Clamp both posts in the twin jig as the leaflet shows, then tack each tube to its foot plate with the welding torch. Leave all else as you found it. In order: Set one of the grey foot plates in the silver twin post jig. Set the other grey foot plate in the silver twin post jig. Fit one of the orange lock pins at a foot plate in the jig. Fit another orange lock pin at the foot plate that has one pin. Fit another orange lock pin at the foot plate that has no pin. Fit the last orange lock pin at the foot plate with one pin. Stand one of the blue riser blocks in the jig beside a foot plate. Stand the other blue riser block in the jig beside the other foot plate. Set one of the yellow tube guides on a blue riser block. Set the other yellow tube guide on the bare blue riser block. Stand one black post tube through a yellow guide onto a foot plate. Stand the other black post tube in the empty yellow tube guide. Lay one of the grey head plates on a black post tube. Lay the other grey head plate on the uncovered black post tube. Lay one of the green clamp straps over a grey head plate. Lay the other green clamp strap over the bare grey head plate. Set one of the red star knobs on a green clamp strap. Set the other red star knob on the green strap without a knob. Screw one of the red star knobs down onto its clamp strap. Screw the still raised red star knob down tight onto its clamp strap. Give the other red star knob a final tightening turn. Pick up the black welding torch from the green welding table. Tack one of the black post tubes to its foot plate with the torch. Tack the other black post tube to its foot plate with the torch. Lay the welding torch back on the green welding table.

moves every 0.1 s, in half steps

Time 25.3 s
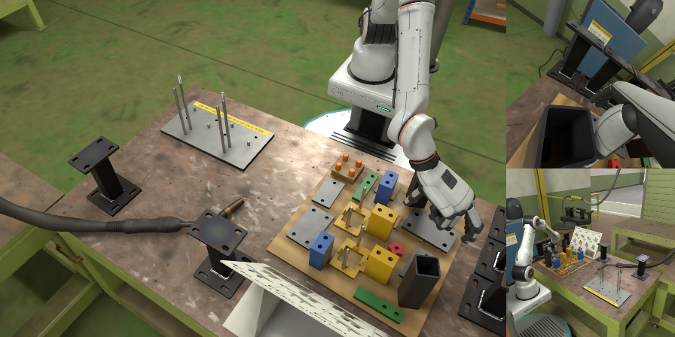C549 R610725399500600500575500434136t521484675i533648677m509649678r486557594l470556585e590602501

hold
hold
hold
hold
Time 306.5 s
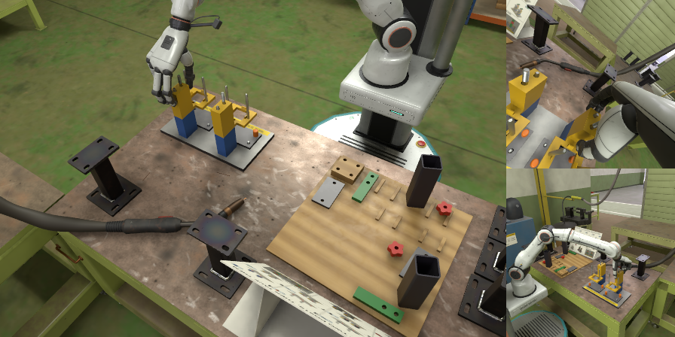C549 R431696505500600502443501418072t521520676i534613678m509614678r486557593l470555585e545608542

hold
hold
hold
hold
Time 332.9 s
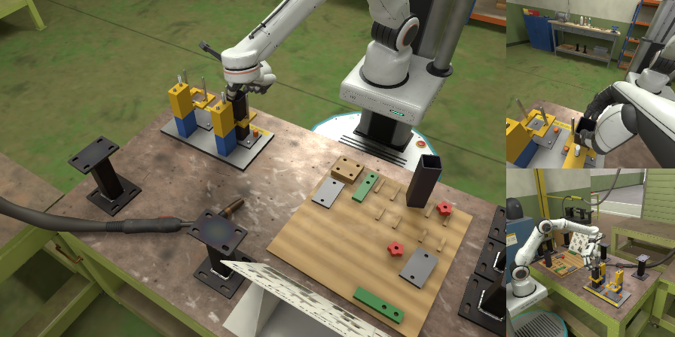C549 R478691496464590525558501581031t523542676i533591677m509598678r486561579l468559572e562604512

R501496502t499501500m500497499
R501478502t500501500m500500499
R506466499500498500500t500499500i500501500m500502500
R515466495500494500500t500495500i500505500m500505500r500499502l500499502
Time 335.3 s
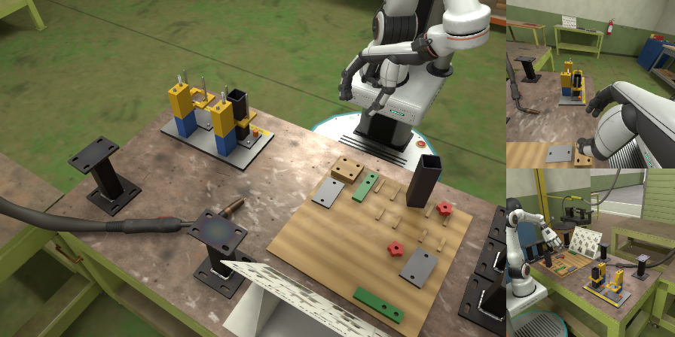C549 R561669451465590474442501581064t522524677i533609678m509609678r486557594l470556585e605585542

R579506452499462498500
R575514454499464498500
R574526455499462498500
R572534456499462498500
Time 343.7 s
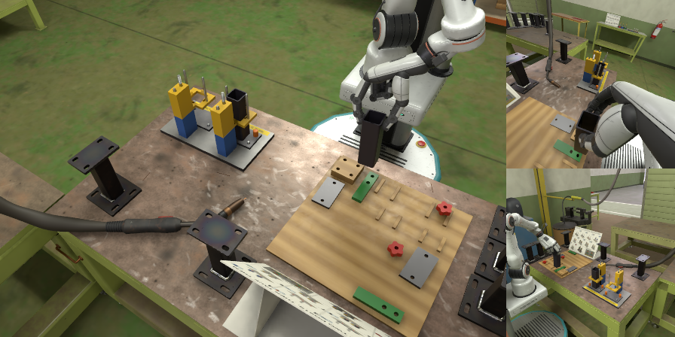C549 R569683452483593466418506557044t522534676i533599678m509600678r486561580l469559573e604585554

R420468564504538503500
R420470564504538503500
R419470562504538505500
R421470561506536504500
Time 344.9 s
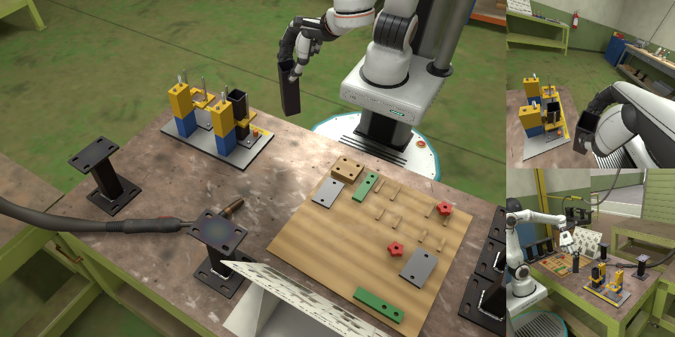C549 R514667491468595498480495598044t522534676i533599678m509599678r486561580l469559573e603585543

R412474557511532504500
R414474556512530505500
R415476558511528508500
R415476558511528508500
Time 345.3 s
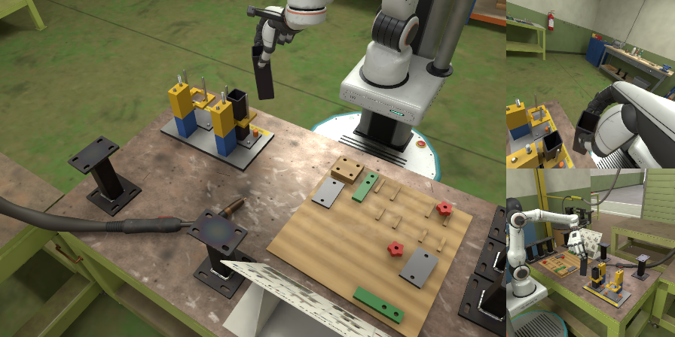C549 R496663504467594511502489599044t522534676i533599678m509599678r486561580l469559573e592587534

R415476558510528506500
R414478556508528507500
R413480554509528509500
R412482552509528509500
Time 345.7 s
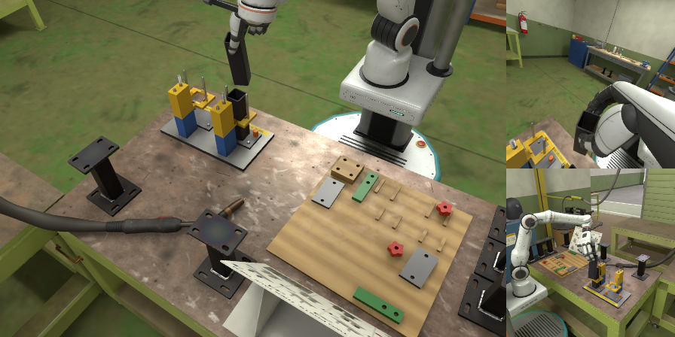C549 R476659516467592524524484596044t522534676i533599678m509599678r486561580l469559573e577592527

R411484550507526510500
R408490545503526512500
R409498533499526512500
R413514514493524512500
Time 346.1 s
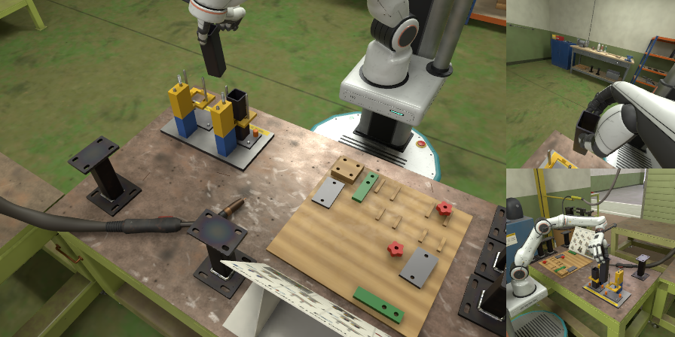C549 R456657525468589532545484588044t522534676i533599678m509599678r486561580l469559573e557603521

R422526496485522514500
R442536482482514513500
R464540476483508511500
R486534480490502507500
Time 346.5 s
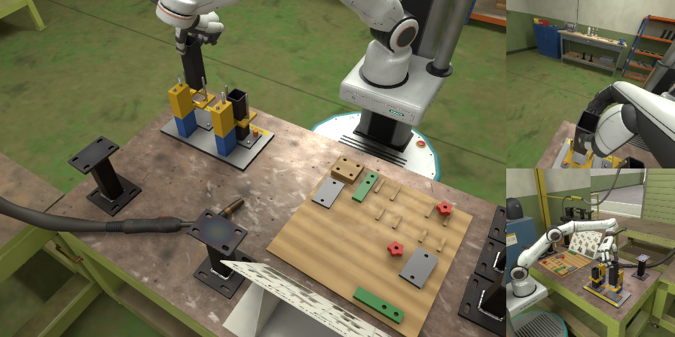C549 R442667522466591526557498582044t522534676i533599678m509599678r486561580l469559573e543616518

R497524490495498504500
R505508497t502531491
hold
hold
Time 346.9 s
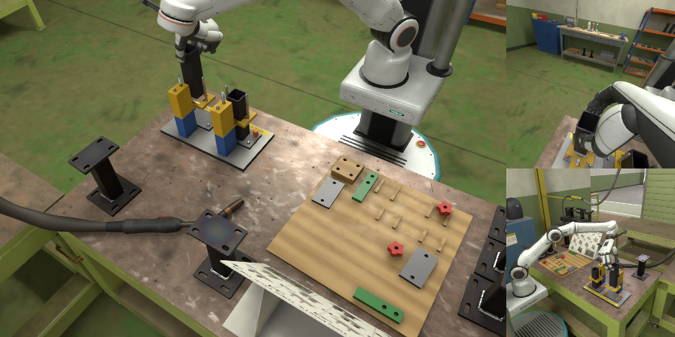C549 R442671521465590524557500582044t522534676i533599678m509599678r486561580l469559573e543616518

hold
hold
hold
R506492499
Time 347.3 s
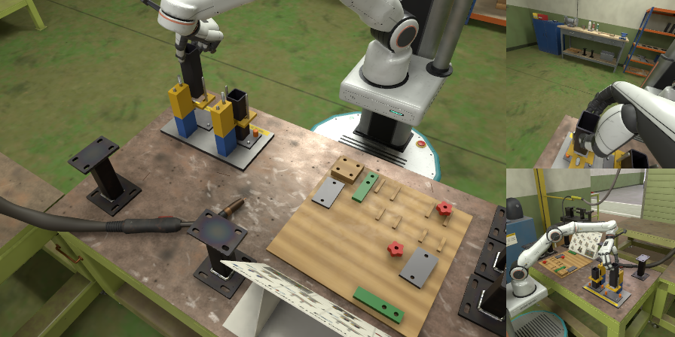C549 R442671521465590524556500583044t522534676i533599678m509599678r486561580l469559573e543616518

hold
R506492499
hold
hold
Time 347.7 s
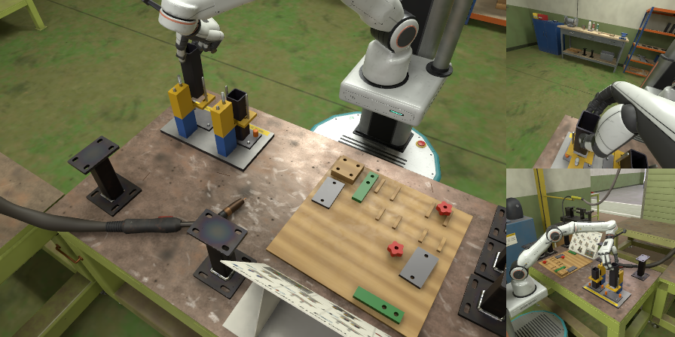C549 R442671521464590524556500583044t522534676i533599678m509599678r486561580l469559573e544615518

hold
hold
hold
hold
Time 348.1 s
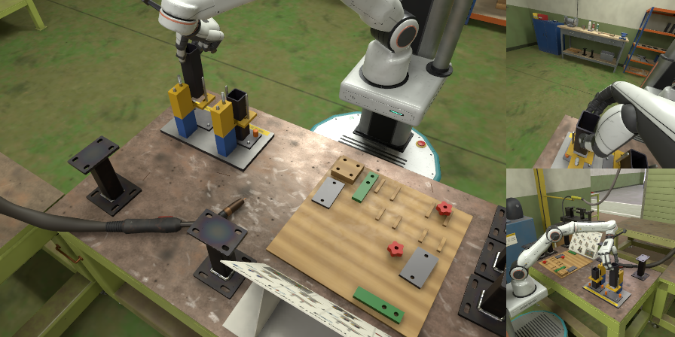C549 R442671521465590524556500583044t522534676i533599678m509599678r486561580l469559573e544615518

hold
hold
hold
hold
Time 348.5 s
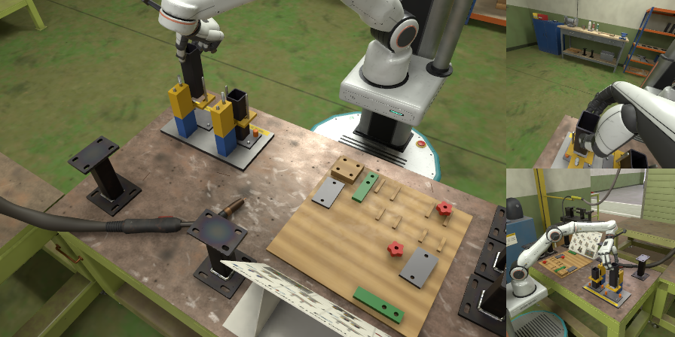C549 R442671521465590524556500583044t522534676i533599678m509599678r486561580l469559573e544615518

hold
hold
hold
hold
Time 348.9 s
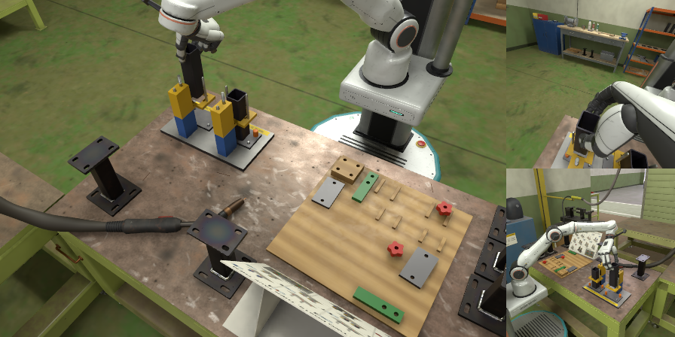C549 R442671521465590524556500583044t522534676i533599678m509599678r486561580l469559573e544615518

hold
hold
hold
hold
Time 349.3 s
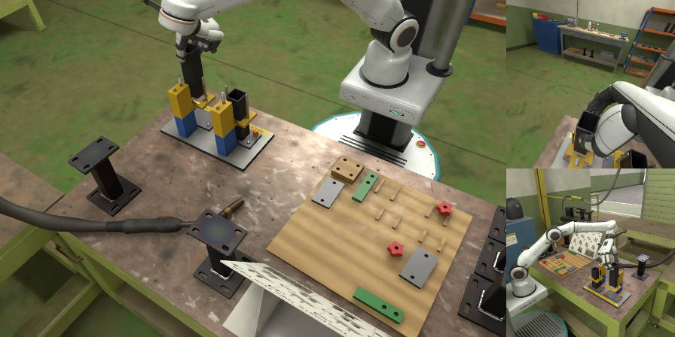C549 R442671521465590524556500583044t522534676i533599678m509599678r486561580l469559573e544615518

hold
hold
hold
hold
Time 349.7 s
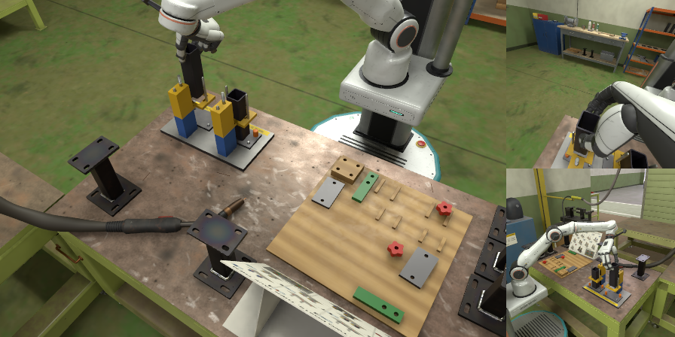C549 R442671521465590524556500583044t522534676i533599678m509599678r486561580l469559573e544615518

R504496498
R505502496501500502500
R505506496
R504508500
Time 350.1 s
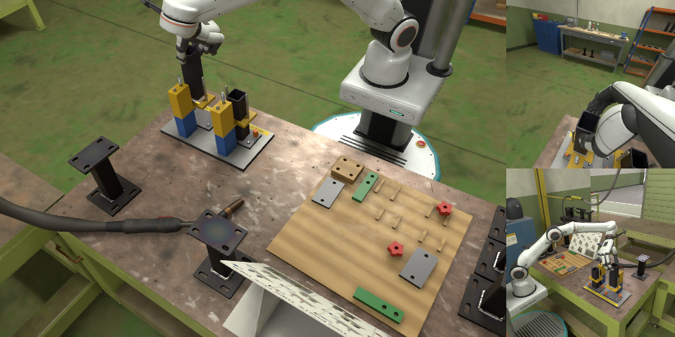C549 R442672520464590524556500583044t522534676i533599678m509599678r486561580l469559573e544615518

R504508503
R504510500
R504510498
R504508500
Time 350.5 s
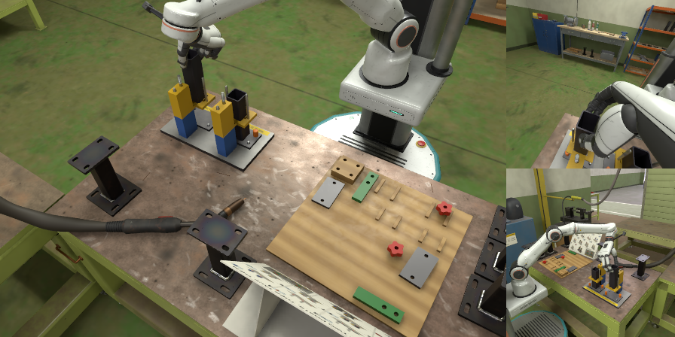C549 R442676520464590524556500583044t521534676i533599678m509599678r486561580l469559573e544616518

hold
R504496500
hold
hold
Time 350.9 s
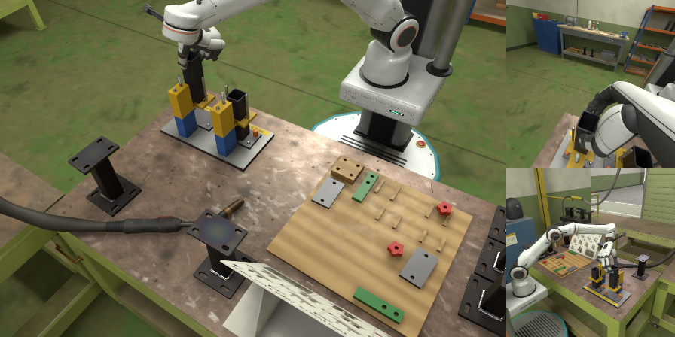C549 R442677520464590524556500583044t521534676i533599678m509599678r486561580l469559573e544615518

R503510501
R503530501
R503548501
R504552500
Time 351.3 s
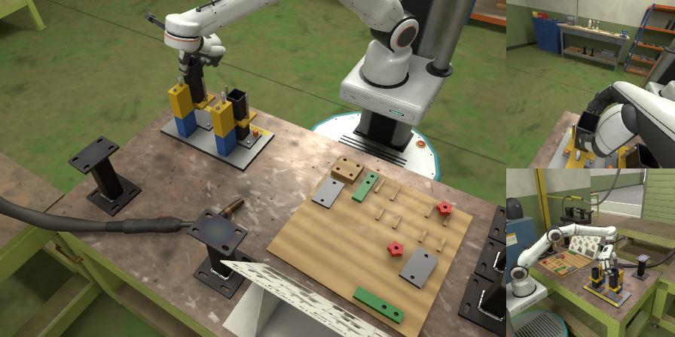C549 R442684520464590524557500582044t521534676i533599678m509599678r486561580l469559573e543616517

R504540500
R504526500
R504508500
hold
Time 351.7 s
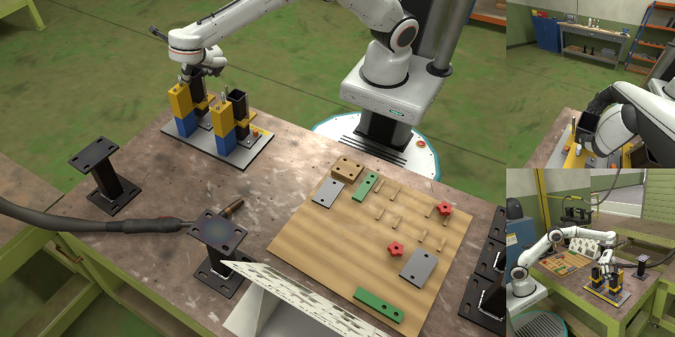C549 R442692520464590524557500583044t521534676i533599678m509599678r486561580l469559573e542617517

hold
hold
hold
Rt503527493i499486497m499486495
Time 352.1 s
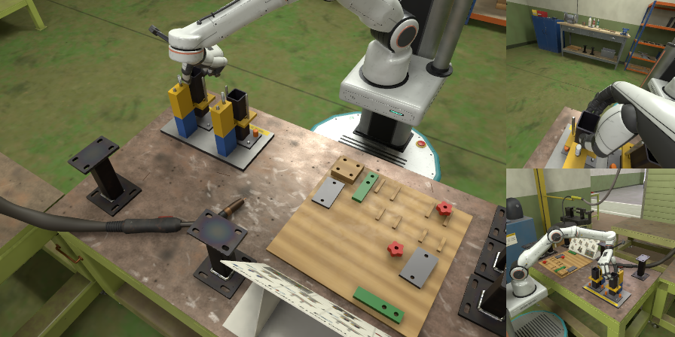C549 R442692520464590524556500583044t521534676i533599678m509599678r486561580l469559573e542617517

Rt503520496i499490498m499489497r499501499l500501499
Rt502514497i500493498m500492497
Rt502510498i500495499m500494498
Rt502508498i500496499m500495498
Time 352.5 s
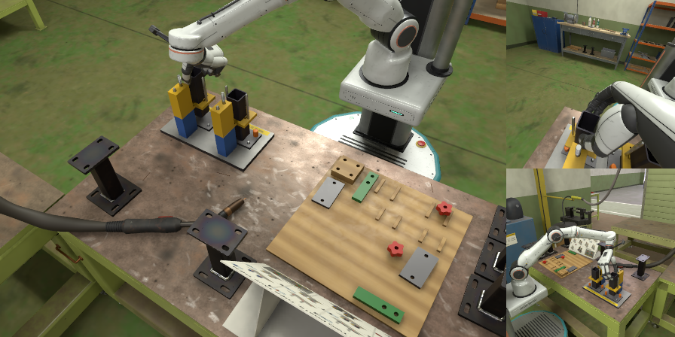C549 R442692520464590524556500583045t521533677i533600678m509600678r485562579l468560572e542617517

Rt501506499i500497499m500496498l501499500
Rt501505499r500499501l501499501
Rt501504500i500497500m500497499r500499502l501499502
Rt501503500i500498500r500499503l501499503
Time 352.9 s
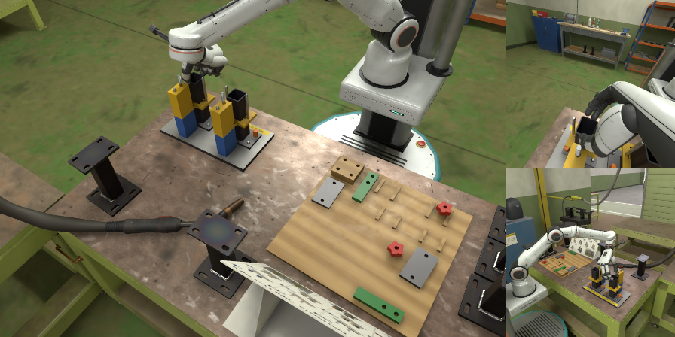C549 R442691520464590524556501583042t522535676i534598677m509599677r485561580l469559573e543617517

Rt499502499r500499503l501499503
Rt499502500i500499500r500499503l501499503
Rt499501500i500499500m500498500r500499503l501499503
Rr500499503
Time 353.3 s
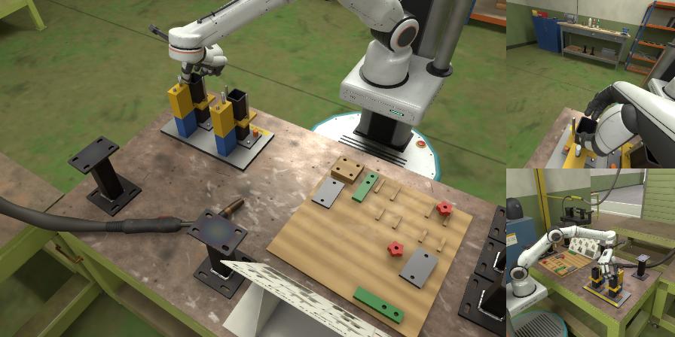C549 R442691520464590524556500583040t522536676i534597678m509599677r486559584l469558577e543617517

Rl501499502
Rr500499502
Rl501500501
Rl501500501
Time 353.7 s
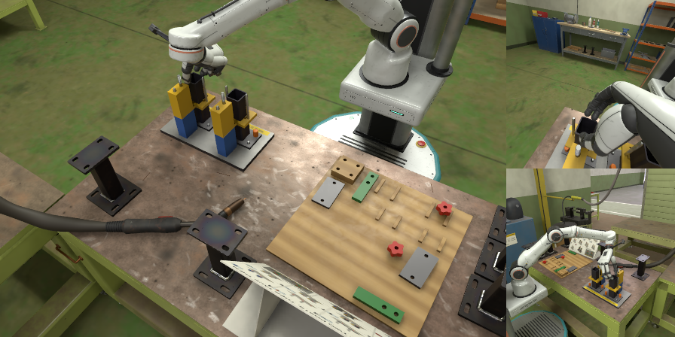C549 R442691520464590524556500583040t522536676i534597678m509599678r486558587l470557579e543617517

Ri500501500r500500501
hold
hold
hold
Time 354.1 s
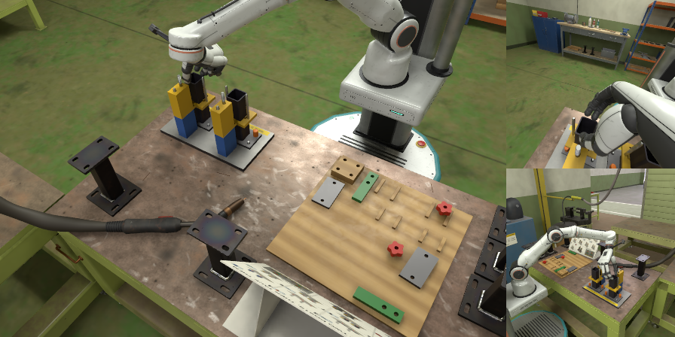C549 R442691520464590524556500583041t522536676i534598678m509599678r486558588l470557579e543617517

hold
hold
hold
hold
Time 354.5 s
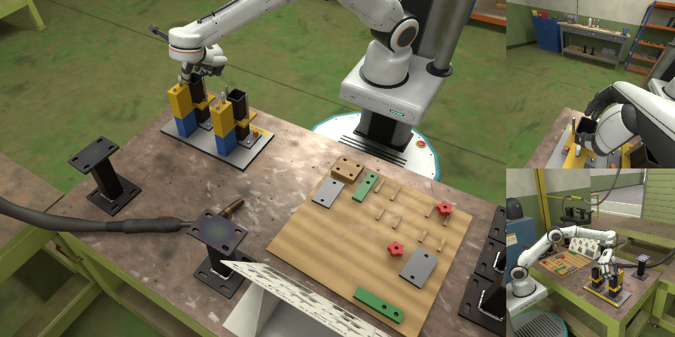C549 R442691520464590524556500583041t522536676i534598678m509599678r486558588l470557579e543617517

hold
hold
hold
hold
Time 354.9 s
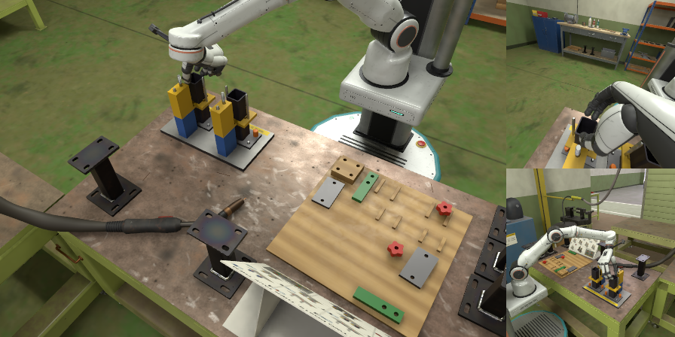C549 R442691520464590524556500583041t522536676i534598678m509599678r486558588l470557579e543617517

hold
R501486502t499499500i500501500m500499500r500500501l500500501
R503470501t499493500i500507500m500506500r500500503l500500502
R512462497499498498500t500486500i500513500m500512500r500498504l500500502
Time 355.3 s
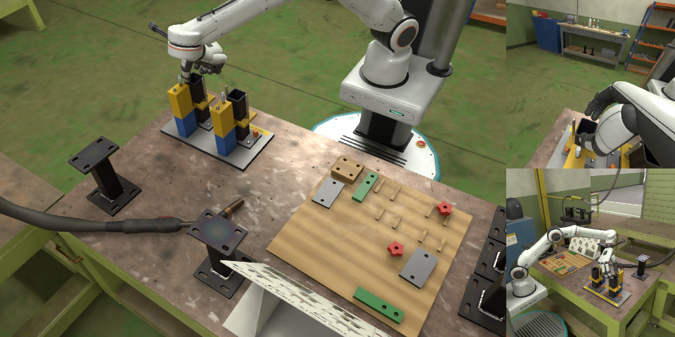C549 R442688520464590524556500583044t521534676i534600678m509599678r486558589l469556580e543617517

R522468489497494499500t500485500i500513500m500514500r500498504l500500502
R541476480496486497500r500500503l500500502
R563484469496478493500r500500502l501500502
R581484460496472491500
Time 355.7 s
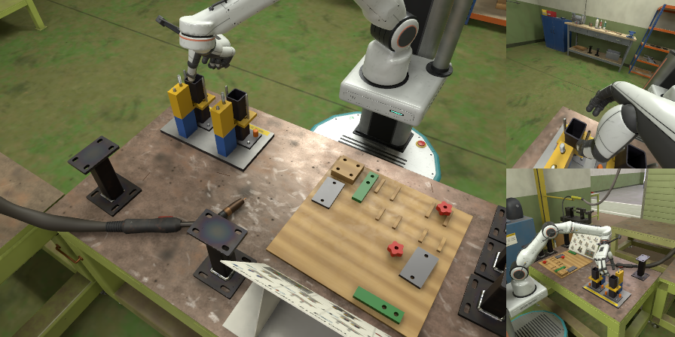C549 R451683516464592518547501588071t521520676i534613678m509613678r486557593l469556583e552608519

R592484455494470492500l501499501
R597486452494470492500l500499501
R594488451497468488500
R592492451498468487500
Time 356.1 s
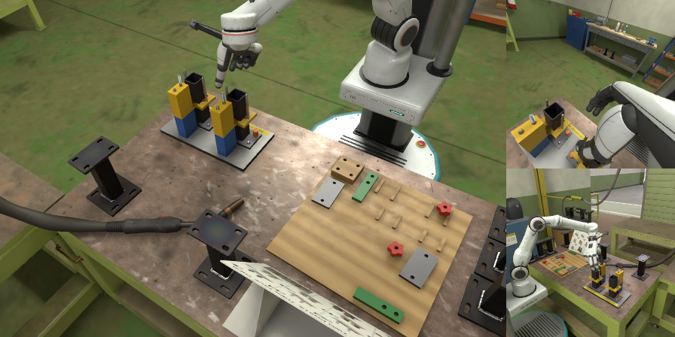C549 R471681505467594507525502597072t521519676i534613678m509613678r486557594l469555584e571595523

R591496449500468491500
R586508440503468492500
R577522435506468490500
R569534433506470486500
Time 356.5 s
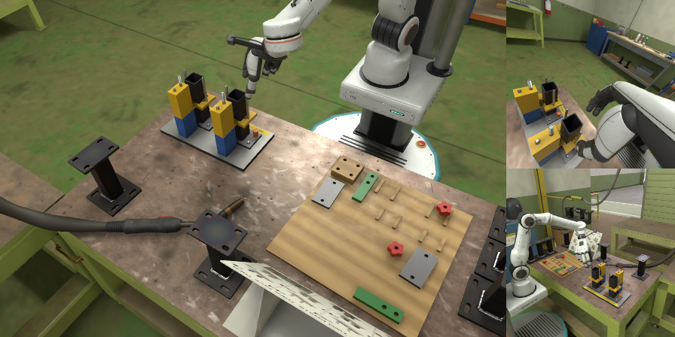C549 R490683493471596502500498600072t521519676i534613678m509613678r486557594l469555584e583590525

R564540431504470485500
R563544429502470486500
R564544431500470487500
R561546430498468487500
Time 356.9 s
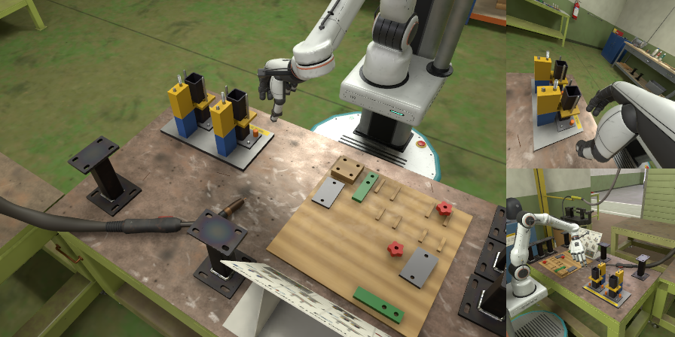C549 R505693477480598500477496597072t521519676i534613678m509613678r486557594l469555584e586590521

R560546431499468489500
R561546430500466491500
R560546428500464491500
R560546428502466490500
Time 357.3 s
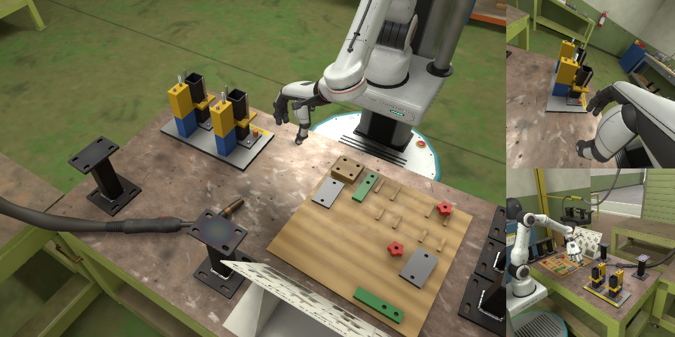C549 R518703462487599497453496588072t521519676i534613678m509613678r486557594l469555584e589592516

R560548428502466490500
R559546429502466490500
R559548429503466492500
R557546430503468492500
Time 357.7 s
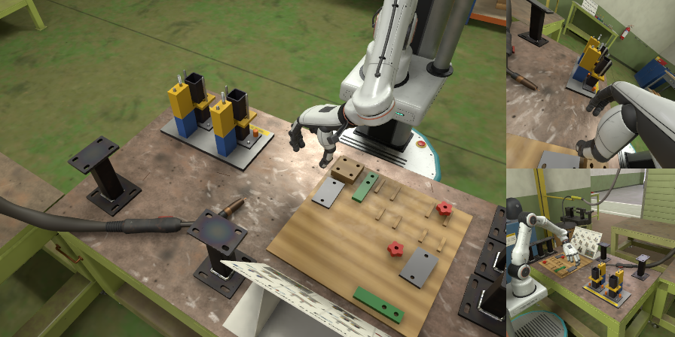C549 R531712448493600499434496575072t521519676i534613678m509613678r486557594l469555584e591595507

R554546433503470492500
R544540445501474493500
R533534459500480496500
R518528478
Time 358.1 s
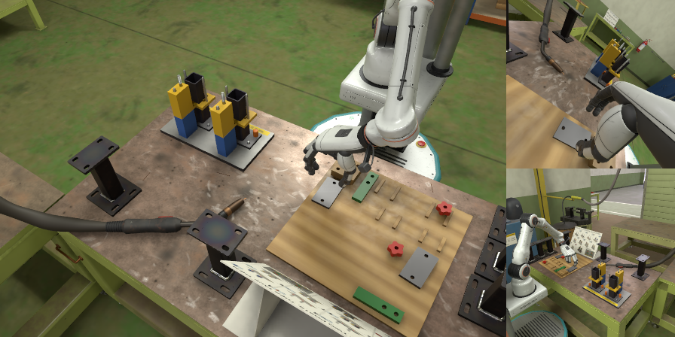C549 R543723435497600502419497559072t521519676i534613678m509613678r486557594l469555584e594599499

R505524491499496498500
R498512501
R498504501
hold
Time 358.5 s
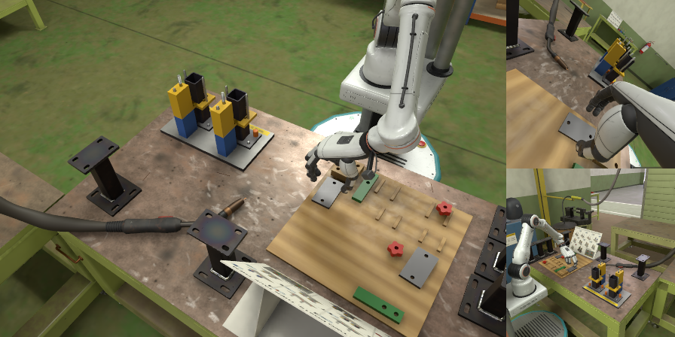C549 R544726433498600502418497557072t521519676i534613678m509613678r486557594l469555584e594601497

hold
hold
hold
R497498504
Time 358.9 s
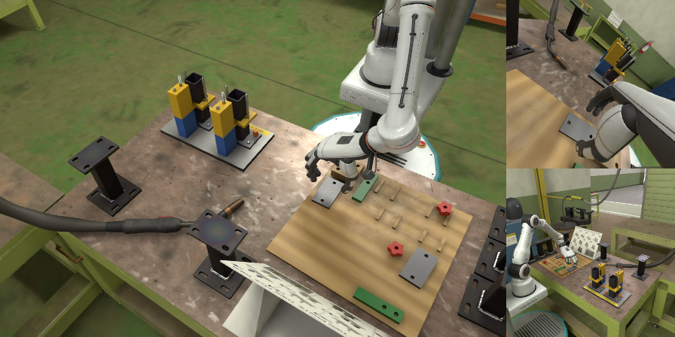C549 R544726433498600501418498557072t521519676i534613678m509613678r486557594l469555584e593601497

hold
R497498504
hold
hold
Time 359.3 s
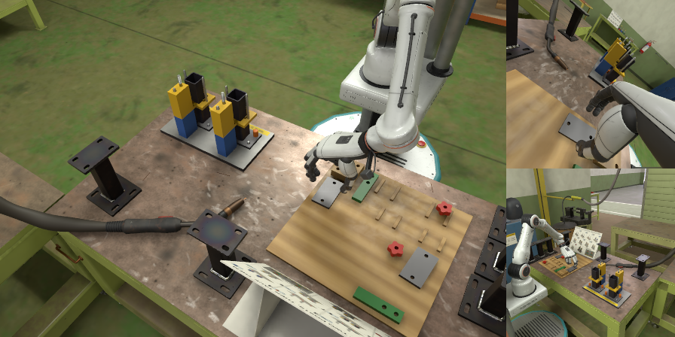C549 R543726434498600501418498557072t521519676i534613678m509613678r486557594l469555584e593600497

hold
hold
R502516504
R502530504
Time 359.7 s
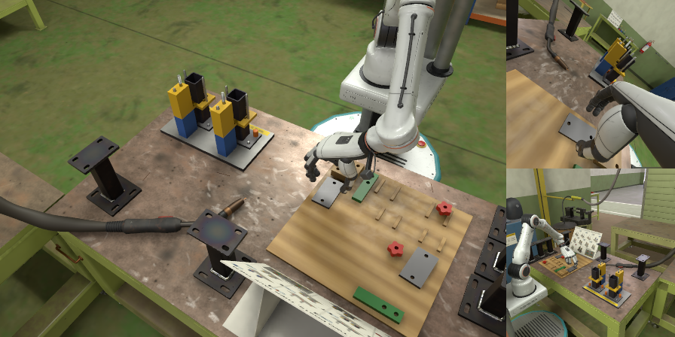C549 R543728434498600501418498557072t521519676i534613678m509613678r486557594l469555584e593601497

R502534504
R501530502
R501528502
R501522502
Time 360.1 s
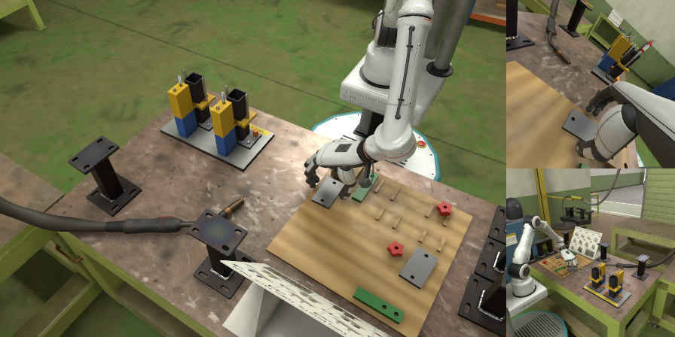C549 R543735434498600501418498557072t521519676i534613678m509613678r486557594l469555584e592604493

R501512502
hold
hold
Rt500504500i500496500m500496500
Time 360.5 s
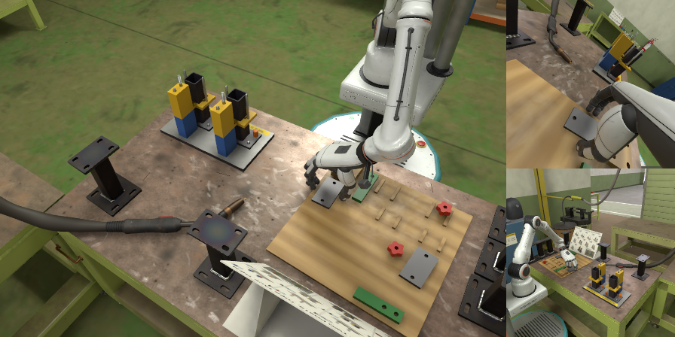C549 R544736434499600501418499557071t521520676i534613678m509613678r486557594l469555584e592604493

Rt500509500i500491500m500491500
Rt501502500i500499500m500499500
Rt501507500i500499500m500499500r500501498l501500499
Rt501512499i500497500m500497499r500500496l501501496
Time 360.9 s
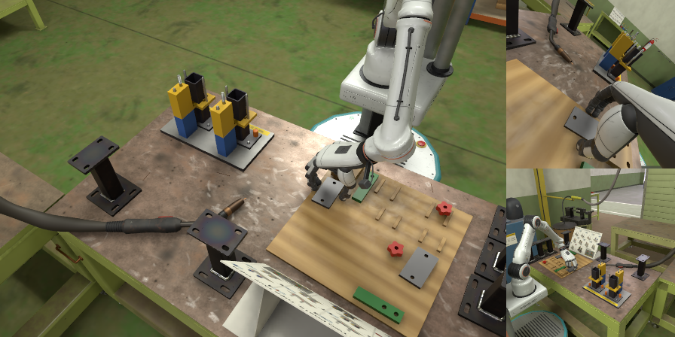C549 R544736433499600500418499557066t521522676i534609678m509609678r486557594l470555584e592604493

Rt501516499i499494500m500494499r500500496
Rr500500496l501501496
R498504505501500502500t501512498i500495499m500495499r500500496l501501497
Rt501506500i500497500m500497500r500500496l501501497
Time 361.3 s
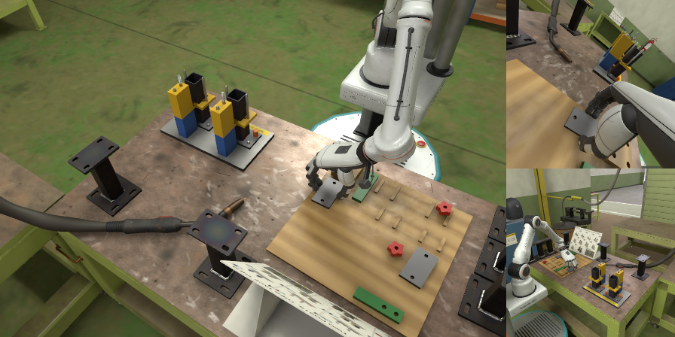C549 R544736433499600500418499557053t521530676i533604678m509604677r486557588l470557579e592604493

Rt501504500m500498500r500501496l500501497
hold
Rr499502499l500499500
Rl500499501
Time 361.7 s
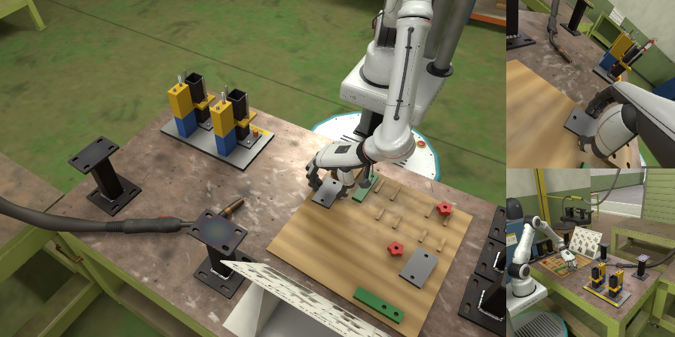C549 R544736433499600500418499557053t521530676i533604678m509604677r486558584l470558576e592604493

hold
hold
hold
R495504507
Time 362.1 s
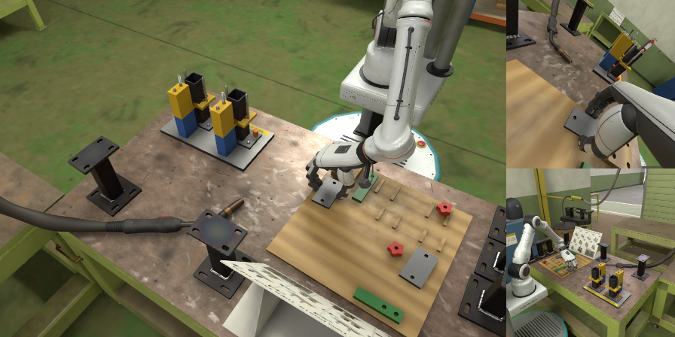C549 R544736433499600500418499557053t521530676i533604678m509604677r486559585l469557577e592604493

R482504518
R469504527503504501500t501506499r500500501l501500501
R460504533
R460504533501504502500t500508499i500498500m500498500
